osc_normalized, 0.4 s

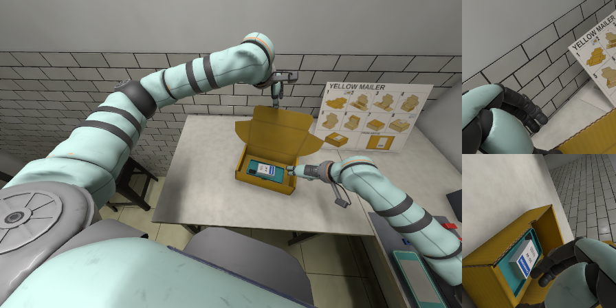R 425 -114 958, 42 -1 -91, 1 100 0, 32, tips 13 17 104, 18 62 106, 3 62 105. L 540 21 1167, 8 -34 -94, -100 1 -9, 32, tips 13 -17 104, 18 -62 105, 3 -62 105. Base. Head 18 51. Camera 87 23 1459, 56 20 -80, 32 -95 -1

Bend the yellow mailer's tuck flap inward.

[-0.012, -0.009, -0.140, 0.000, 0.000, 0.000, 0.20, 0.000, 0.000, 0.000, 0.000, 0.000, 0.000, 0.000, 0.000, 0.000, 0.008, 0.010, -0.165, -0.004, 0.014, 0.000, 0.20, 0.000, 0.000, 0.000, 0.000, 0.000, 0.000, 0.000, 0.000, 0.000, 0.000, 0.000, 0.000, 0.000, 0.000]
